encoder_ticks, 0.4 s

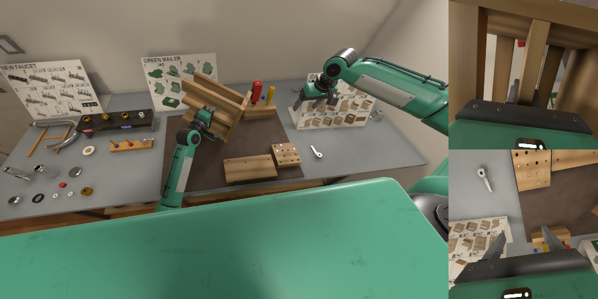R joints 72 72 -74 105 79 -82 33, 572 -442 242, 17 0 -99, 0 100 0, 80. L joints 11 -4 -23 104 29 -32 51, 642 -56 229, 78 -62 -6, 10 22 -97, 18. Torso joints 791. Base. Head -9 58. Camera 125 -13 707, 52 -8 -85, -15 -99 0
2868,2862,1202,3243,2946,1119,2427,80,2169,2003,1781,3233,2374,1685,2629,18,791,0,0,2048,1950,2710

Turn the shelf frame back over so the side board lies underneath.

2868,2863,1202,3245,2945,1120,2428,80,2131,1945,1785,3262,2125,1671,2551,0,792,0,0,2048,1951,2710
